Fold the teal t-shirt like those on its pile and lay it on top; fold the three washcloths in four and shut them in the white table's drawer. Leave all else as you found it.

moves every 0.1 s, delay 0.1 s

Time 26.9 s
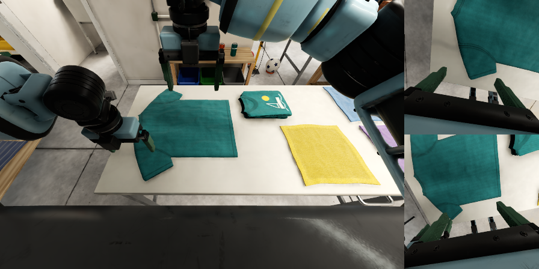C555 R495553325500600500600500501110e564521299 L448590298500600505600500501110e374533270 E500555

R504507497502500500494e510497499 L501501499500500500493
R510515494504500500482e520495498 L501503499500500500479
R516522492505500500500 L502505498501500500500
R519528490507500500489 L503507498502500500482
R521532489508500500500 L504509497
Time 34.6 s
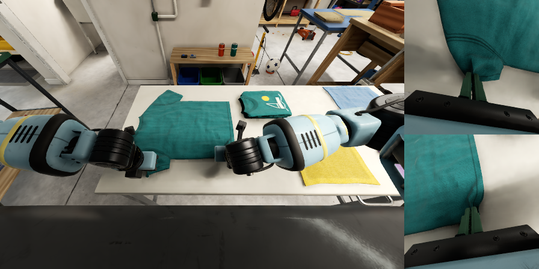C555 R524614310499587549600500501002e599550292 L454614292500598517600500501005e378546274 E500555

R500488508494500500500 L500474518499500500500
R500490510493500500500 L500475521498500500500
R500492512492500500500 L500478523498500500500
R500493512491500500500 L500480525498500500500
R500494512489500500500 L500483526497500500500
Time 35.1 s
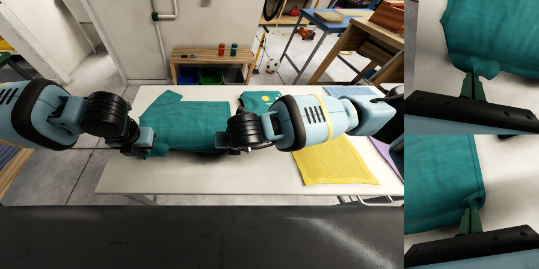C555 R524609315499593537600500501002e600545292 L454601303500599515600500501003e379538275 E500555

R501495512488500499500 L499486528496500500500
R500496512487500500500 L499489529496500500500e511492509
R500497512486500500500 L500491530496500500500
R500498512486500500500 L500494530495500500500
R500501512487500500500 L500499530495500500500
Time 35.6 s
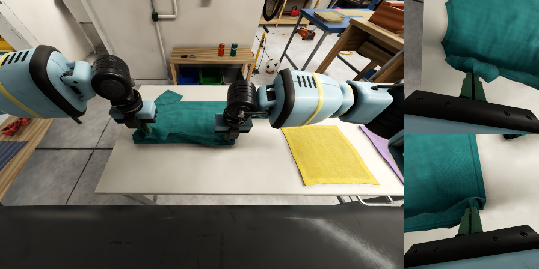C555 R524606321500599516600500501002e599542293 L454594317500600508600500501003e383534279 E500555

R500502513487500500500 L500504530494500500500
R500502513487500500500 L500508530494500500500
R500503513488500500500 L500510530494500500500
R500504513488500499500 L500512528493500501500
R500505512488500499500 L499514527493500501500e525505514
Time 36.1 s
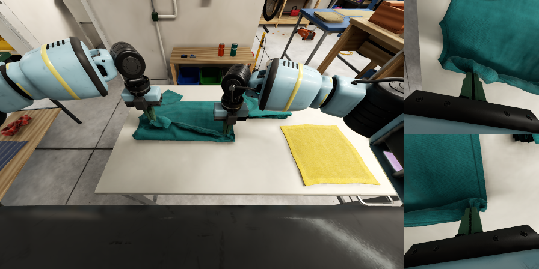C555 R524607328500599488600501501002e592544296 L453597335500600494600500501003e393537287 E500555

R500506511488500499500 L499517526494500500500
R500507510488500500500 L499519524494500500500
R500507509489500500500 L500521521494500500500
R500506507492500500500 L500519517495500500500
R500505504494500499500 L500514511497500500500
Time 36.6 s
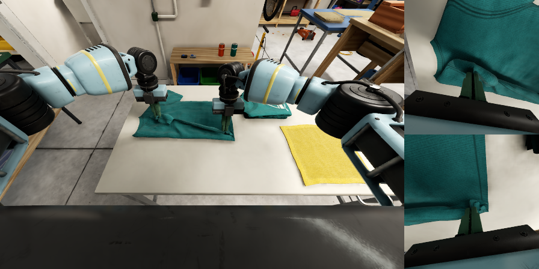C555 R524611334500594466600500501002e580549299 L453608348500598481600500501003e408542294 E500555

L499507505
R500501500
hold
L500500500
L500499500
R500498499 L500493498
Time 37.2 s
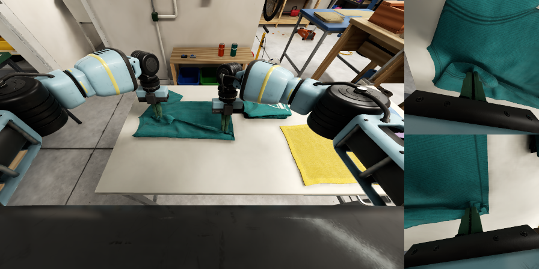C555 R524612335501593463600500501002e576550299 L453610350500598480600500501003e413545296 E500555

R500496498501500500500 L500486496501500500500
R500494496503500500500 L500479491503500500500
R501493494504500500500 L500475487504500500500e479483493
R500492492504500500500 L500474483504500500500
R500493491504500500500 L500476479504500500500
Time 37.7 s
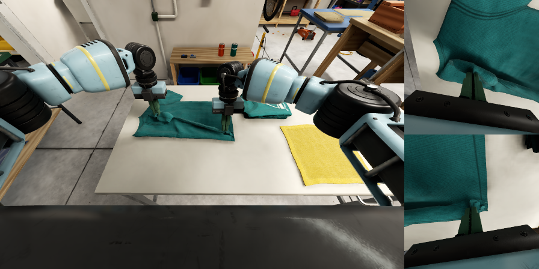C555 R524609333501594467600500501002e579548299 L453602346500599484600500501003e407539294 E500555

R500493489504500500500 L500479476503500500500
R500494488504500501500 L500483474503500500500
R500495487504500501500 L500487472503500500500
R500497487503500500500e511493497 L500491470
R500500487503500500500 L500498469
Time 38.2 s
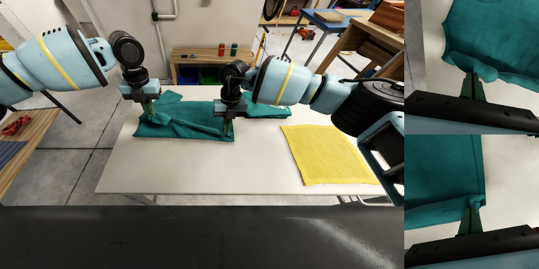C555 R524606327500597474600500501002e587546297 L453591333500600491600500501003e394534287 E500555

R500503487503500500500 L500506470
R501506488502500500500 L500514471e487503491
R500506490 L500516474
R500506492 L500516481
R500506495 L500514489
